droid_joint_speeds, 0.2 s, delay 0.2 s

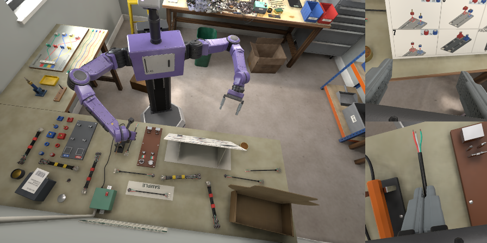R joints 114 42 45 88 102 92 -157, 484 -244 53, -34 15 -93, 39 92 0, 5. L joints 107 105 75 121 95 51 -41, 492 371 180, 65 -46 -60, -58 -82 0, 94. Torso joints 744. Base. Camera 964 -84 1057, -45 15 -88, 22 97 6

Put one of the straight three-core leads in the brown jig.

[0.11, 0.17, 0.07, 0.16, 0.07, -0.19, 0.80, 1.00, 0.00, 0.00, 0.00, 0.00, 0.00, 0.00, -0.01, 0.00, 0.000, 0.000, 0.000, 0.00]
